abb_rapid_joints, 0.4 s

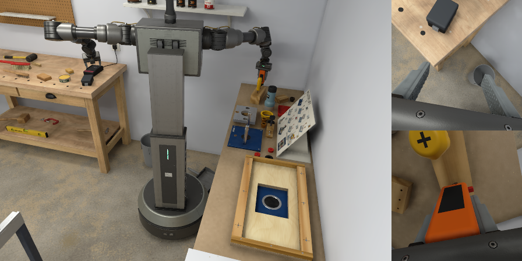R joints 84 52 -117 50 -61 16 114, 538 -622 160, 3 -2 -100, 37 93 -1, 42. L joints 71 109 -95 128 -37 -29 -58, 332 604 274, 52 21 -82, 43 -90 4, 80. Torso joints 931. Base. Camera -1551 -258 1064, 82 5 -56, 8 -100 2
T_ROB_R: MoveAbsJ [84.1,52.3,-117.2,49.6,-60.8,16.1,114.3], vmax, fine, tool0;
T_ROB_R: g_MoveTo 41.8;
T_ROB_L: MoveAbsJ [70.8,109.4,-95.4,128.0,-37.0,-28.5,-57.7], vmax, fine, tool0;
T_ROB_L: g_MoveTo 79.5;
Set_torso [931.3];
Set_base [0.0,0.0,0.0];

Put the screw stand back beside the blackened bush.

T_ROB_R: MoveAbsJ [85.0,52.2,-119.9,50.5,-59.2,17.1,115.9], vmax, fine, tool0;
T_ROB_R: g_MoveTo 31.7;
T_ROB_L: MoveAbsJ [70.8,109.5,-95.4,128.0,-37.0,-28.4,-57.7], vmax, fine, tool0;
